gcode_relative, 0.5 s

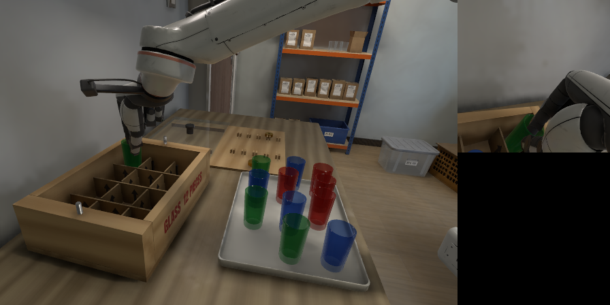R 819 -306 111, 13 -19 -97, 47 -85 23, 0, tips 21 57 176, 23 76 178, 9 64 90, -14 60 80, -31 60 72. Base. Camera 626 284 376, -5 -91 -42, -100 3 6

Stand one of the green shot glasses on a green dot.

G91 G1 X-0.6 Y0.5 Z-18.8
M100 (thumb) -0.4 -6.4 1.7
M100 (index) -0.5 6.0 2.1
